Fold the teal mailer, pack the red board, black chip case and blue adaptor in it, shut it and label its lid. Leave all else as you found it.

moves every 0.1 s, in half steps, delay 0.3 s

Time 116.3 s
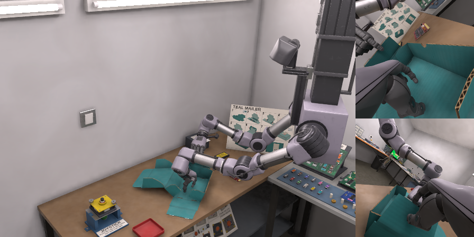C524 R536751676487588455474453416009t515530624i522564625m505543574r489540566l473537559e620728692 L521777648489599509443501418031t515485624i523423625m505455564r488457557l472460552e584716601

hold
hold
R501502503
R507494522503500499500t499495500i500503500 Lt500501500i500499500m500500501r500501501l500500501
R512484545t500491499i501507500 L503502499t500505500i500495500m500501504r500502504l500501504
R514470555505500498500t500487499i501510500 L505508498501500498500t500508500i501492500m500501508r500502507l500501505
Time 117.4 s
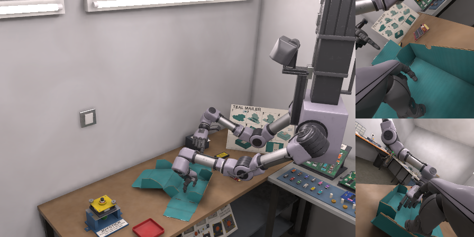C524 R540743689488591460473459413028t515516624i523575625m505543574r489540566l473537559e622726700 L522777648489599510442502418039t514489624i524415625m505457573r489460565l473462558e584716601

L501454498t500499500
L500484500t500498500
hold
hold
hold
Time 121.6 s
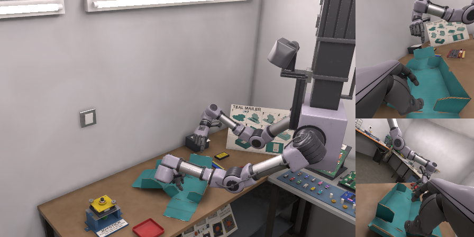C524 R540740687488594467468465412029t515516624i523577625m505543574r489540566l473537559e620723692 L511758626538591518505518402018t515476624i522431626m505456575r489460566l473462559e568714574

L481504501500494496500
L465510502500490491500
L472504501499492493500
hold
hold
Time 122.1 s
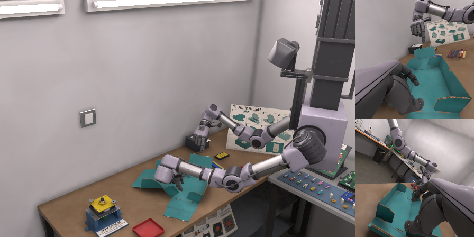C524 R540740687488594467468465412029t515516624i523577625m505543574r489540566l473537559e620723692 L509759626539590519507518402018t515476624i522431626m505456575r489460566l473462559e566712574

hold
hold
hold
L499498502
hold
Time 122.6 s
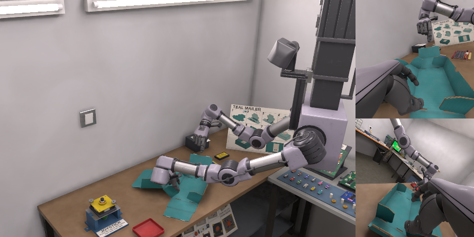C524 R540740687488594467468465412029t515516624i523577625m505543574r489540566l473537559e620723692 L506760626542589520511517402018t515476624i522431626m505456575r489460566l473462559e562706574

hold
hold
L500512500
L500522500
L500522500
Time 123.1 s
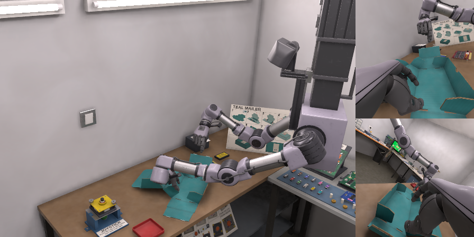C524 R539740687488594467468465412029t515516624i523577625m505543574r489540566l473537559e620723692 L506759626542589520511517402018t515476624i522431626m505456575r489460566l473462559e562705575

L501518498
L506514497
L514508496
L519508494
L521506495
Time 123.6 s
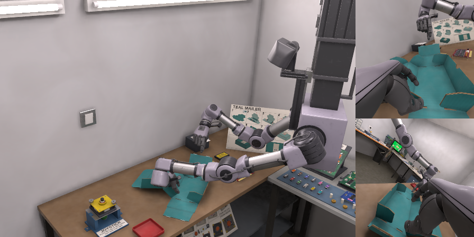C524 R540740687488594467468465412029t515516624i523577625m505543574r489540566l473537559e620723692 L506764626542589520511517402018t515476624i522431626m505456575r489460566l473462559e560702575

L522506493
L522506493
L519506494
L519504494
L519506494
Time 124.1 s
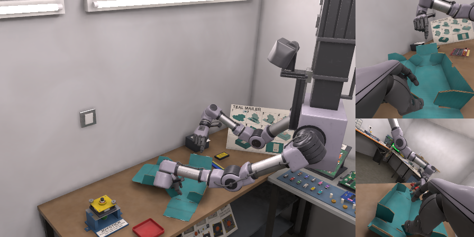C524 R539740687488594467468465412029t515516624i523577625m505543574r489540566l473537559e620723692 L509764625541589520511517402018t515476624i522431626m505456574r489460566l473462559e566713573

L519508494
L516510495
L516510495
L516512495r500500501
L516514495
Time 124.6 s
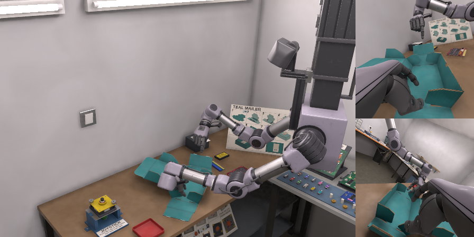C524 R540740687488594467468465412029t515516624i523577625m505543574r489540566l473537559e620723692 L515766623541589520511517402018t515476624i522431626m505456574r489460566l473462559e572720571

L516516495
L516518495
L516520495
L514518496
L508510498
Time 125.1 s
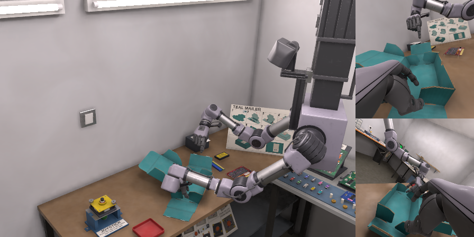C524 R539740687488594467468465412029t515516624i523577625m505543574r489540566l473537559e620723692 L518768622540589521510518402019t515477624i522431626m505456574r489460566l473462559e576724570

hold
hold
Lt500497500i500504500
Lt500496500i500506500
Lt500496500
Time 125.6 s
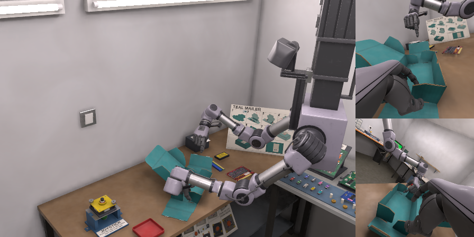C524 R539740687488594467468465412029t515516624i523577625m505543574r489540566l473537559e620723692 L521770621541589520510518402019t515477624i522431626m505456574r489460566l473462559e579727569

Lt500496500i500506500
Lt500497500i500506500
Lt500497500i500506500
Lt499497500i499506499
Lt499496500i499506499
Lt500496500i500505500
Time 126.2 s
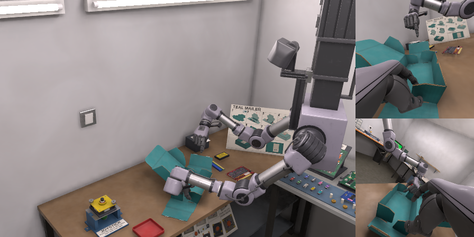C524 R539740687488594467468465412029t515516624i523577625m505543574r489540566l473537559e620723692 L521770621541589520510518402010t515472624i522438626m505456574r489460566l473462559e579727569

Lt500496500i499504500
Lt500496500i499504500
Lt500495500
Lt500495500
Lt501496499i500505498
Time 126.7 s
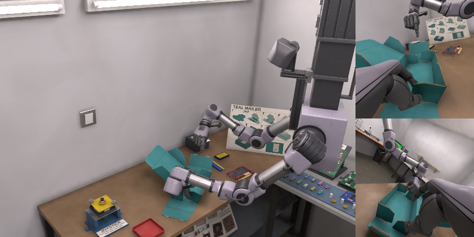C524 R539740687488594467468465412029t515516624i523577625m505543574r489540566l473537559e620723692 L521770621541589520510518402000t515467624i521447626m505456574r489460566l473462559e579727569

Lt502489496i499513495m500500497r500500497l500500498
Lt502482493i498519491
Lt503480492i499518491m500500497r500500497l500500497
Lt503479492i498518491m500500497r500500497
Lm500500497r500500497l500500498
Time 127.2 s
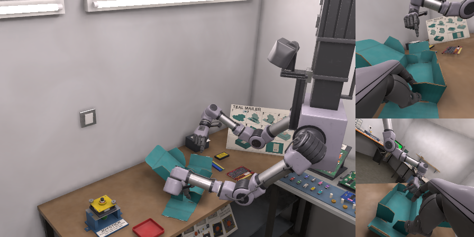C524 R539740687488594467468465412029t515516624i523577625m505543574r489540566l473537559e620723692 L521770621541589520510517402000t515464625i521450625m505456574r489460566l473462559e579727569

Lm500500497r500500497l500500498
Lm500500497r500500497l500500498
hold
Lm500500497r500499497l500499498
hold
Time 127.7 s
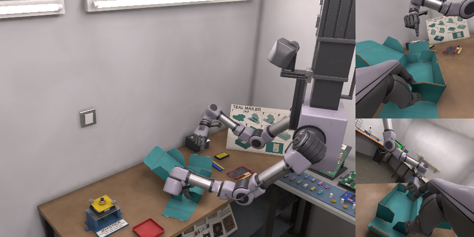C524 R539740687488594467468465412029t515516624i523577625m505543574r489540566l473537559e620723692 L521770621541589520511517402000t514463624i521452625m505456569r489460561l473462555e578726569

L502504501502500501500m500500497l500499498
L502508501501498512500m500499498r500499499
L504510502498496521500
L503512504498494526500m500499499r500498499l500499499
L501514503498494526500
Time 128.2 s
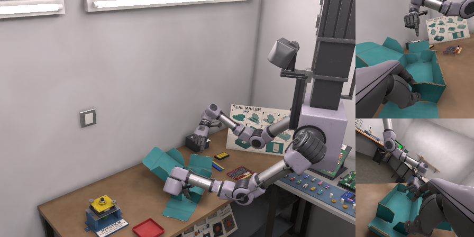C524 R539740687488594467468465412029t515516624i523577625m505543574r489540566l473537559e620723692 L521770621541589520511517402000t514463624i521452625m505456565r488459557l473461552e579726569

L499514502498496526500
L499514502498498521500
L499514502
L500514500500500500500t505482493i498519491l500499500
hold
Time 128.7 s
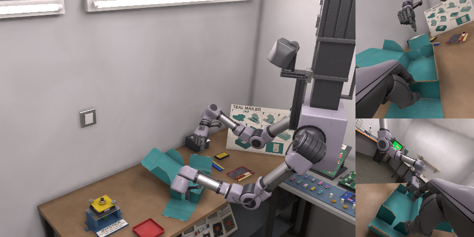C524 R539740687488594467468465412029t515516624i523577625m505543574r489540566l473537559e620723692 L520773621519596519511517402000t513462624i521451625m505455563r488457556l472460551e588733570

hold
L504512502
hold
hold
R513512532505502498500
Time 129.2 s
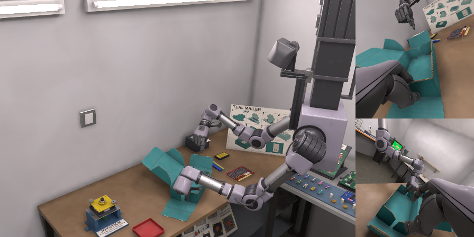C524 R539740687488594467468465412029t515516624i523577625m505543574r489540566l473537559e620723692 L519774621514597519511518402000t513461623i521451625m505455563r488457555l472460550e590734570

R524524561509504496500 Lt507482493
R530530572511504497500
R525534568511502497500 L504510502
R522546557512504495500
R518556548512504495500
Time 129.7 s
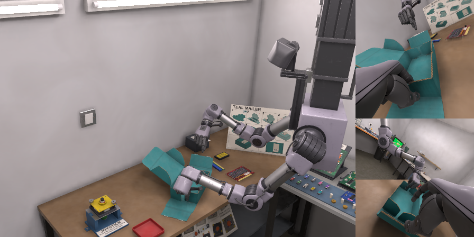C524 R543743695489595471466469411029t515516624i523577625m505543574r489540566l473537559e622723695 L519774621514597519511518402000t513461623i521451625m505455563r488457555l472460550e590734570

R510558524
R501552498
R492532473499500502500
R485506456
R482488449496500503500
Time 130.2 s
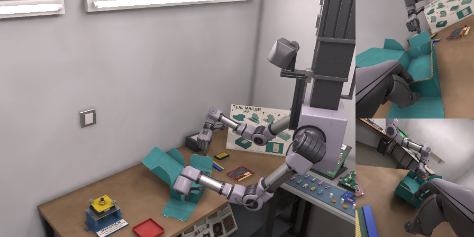C524 R547757707492597479463477410029t515516624i523577625m505543574r489540566l473537559e625722699 L519774621514597519511518402000t513461624i521451625m505455563r488457555l472460550e590734570

R482478448492500502500
R485476451492500502500
R483478450491500504500
R482484449491500504500
R482494449494500503500
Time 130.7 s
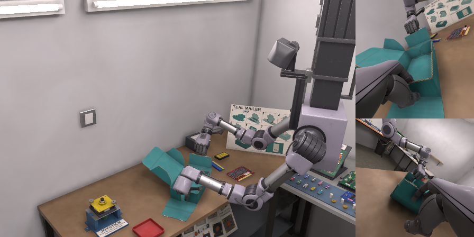C524 R543756695490596475464473411029t515516624i523576625m505543574r489540566l473537559e623725693 L519774621514597519511518402000t513461624i521451625m505455563r488457555l472460550e590734570

R482502448495500502500
R483506446
R483514450500500500500i500501501
R484524453503500499500
R488536459i500502501
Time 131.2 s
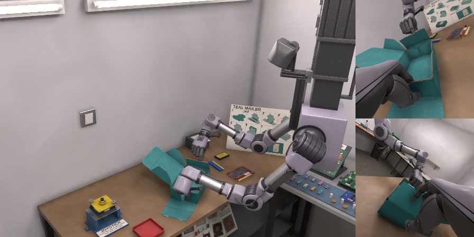C524 R537754680487594469464466413028t515516624i523575625m505543574r489540566l473537559e621728685 L519774621514597519511518402000t513461624i521451625m505455563r488457555l472460550e590734570

R493542471i500503500 Lt508482493
R503530486i500503500
R511516497497500501500
R511506501t500501501i500501500
hold
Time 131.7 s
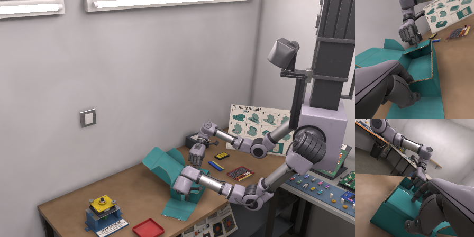C524 R534762670488594469464467413029t515516624i523576626m505543574r489540566l473537559e618729675 L519774621514597519511518402000t514461624i521451625m505455563r488457555l472460550e590734570

Rt500502500
Rt501506499i500493499m500500499r500500499
R502504501503500499500t501511498i499488498m500500497r500500497l500500498
R503508499512502495500t501517497i498482496 L502504501499506493500
R504514497520502492500t502519496i499482496m500500497r500500497l500500497 L498496499501510489500
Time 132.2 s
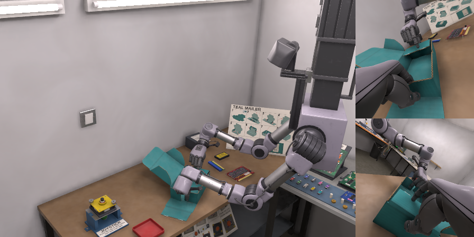C524 R535763670487594468464466413030t515516625i523579626m505543574r489540566l473537559e620730675 L519774621514597519511518402000t514461624i521451625m505455563r488457555l472460550e590734570

R502514496520502492500t501516497i499488497m500500497r500500497 L496496498500508491500
R501514498517500493500t501511498i500495499m500500497l500500498
R502514501514500494500i500496500m500500497r500500497l500500498 Lt508487496i499514494
R502512501512500495500t501509499i500494499m500500497 L502502501t509485495i499516493
R504510502t500510498i499492498m500500497r500501498l500501498 L504504502500500500500t509483493i499518491
